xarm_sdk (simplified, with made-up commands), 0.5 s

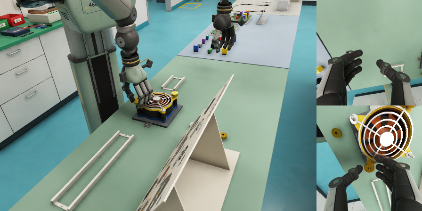R 354 -54 79, 3 0 -100, 97 23 3, 31, tips 0 -25 145, 23 23 146, 0 24 146, -23 23 146. L 370 395 162, 0 -1 -100, 11 -99 1, 35, tips 0 27 145, 23 -25 147, 0 -25 146, -23 -25 146. Base. Camera 1059 -462 573, -68 49 -54, 62 78 -8
right.set_servo_cartesian([354.1, -53.8, 79.4, 178.4, 0.3, 103.5])
right.set_gripper_position(212)
right.move_thumb(0.0, -25.2, 144.7)
right.move_index(23.0, 22.9, 146.3)
right.move_middle(0.0, 23.9, 146.3)
right.move_ring(-23.0, 22.9, 146.3)
left.set_servo_cartesian([370.3, 395.1, 161.9, 179.2, 0.1, 6.0])
left.set_gripper_position(233)
left.move_thumb(0.0, 26.9, 145.0)
left.move_index(23.0, -24.5, 146.8)
left.move_middle(0.0, -25.4, 146.5)
left.move_ring(-23.0, -24.9, 146.3)
base.move(0.0, 0.0, 0.0)

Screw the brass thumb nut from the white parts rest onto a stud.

right.set_servo_cartesian([354.1, -53.4, 79.9, 178.4, 0.3, 103.5])
right.set_gripper_position(133)
right.move_thumb(0.0, -18.0, 144.6)
right.move_index(23.0, 15.3, 146.3)
right.move_middle(0.0, 19.7, 146.4)
right.move_ring(-23.0, 15.4, 146.3)
left.set_servo_cartesian([370.3, 394.9, 162.0, 179.3, 0.1, 6.0])
left.set_gripper_position(235)
left.move_thumb(0.0, 26.8, 145.1)
left.move_index(23.0, -24.2, 146.1)
left.move_middle(0.0, -25.3, 146.5)
left.move_ring(-23.0, -25.0, 146.0)
